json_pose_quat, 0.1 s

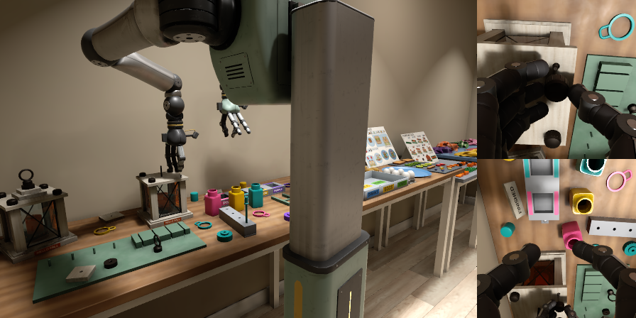R 478 -199 324, -1 0 -100, -100 7 1, 29, tips 0 -24 145, 23 102 129, 0 23 146, -23 101 131. L 505 45 212, 0 0 -100, -99 14 0, 21, tips 0 20 145, 23 -16 146, 0 -19 147, -23 -14 146. Base. Camera -416 543 426, 74 -65 -18, -66 -75 -2
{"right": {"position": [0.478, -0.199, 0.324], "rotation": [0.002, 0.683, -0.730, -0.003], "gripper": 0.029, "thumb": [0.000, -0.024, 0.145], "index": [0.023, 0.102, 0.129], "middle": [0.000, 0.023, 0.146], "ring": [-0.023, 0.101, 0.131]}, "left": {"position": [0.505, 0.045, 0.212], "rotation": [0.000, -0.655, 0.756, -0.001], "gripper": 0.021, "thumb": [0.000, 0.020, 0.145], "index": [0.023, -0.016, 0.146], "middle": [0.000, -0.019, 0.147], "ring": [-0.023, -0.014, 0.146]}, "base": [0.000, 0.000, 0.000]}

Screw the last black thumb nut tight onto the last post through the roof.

{"right": {"position": [0.478, -0.199, 0.323], "gripper": 0.030, "thumb": [0.000, -0.025, 0.145], "index": [0.023, 0.102, 0.130], "middle": [0.000, 0.022, 0.146], "ring": [-0.023, 0.104, 0.128]}, "left": {"position": [0.504, 0.043, 0.210], "rotation": [0.000, -0.668, 0.744, -0.001], "gripper": 0.006, "thumb": [0.000, 0.017, 0.144], "middle": [0.000, -0.015, 0.146]}}
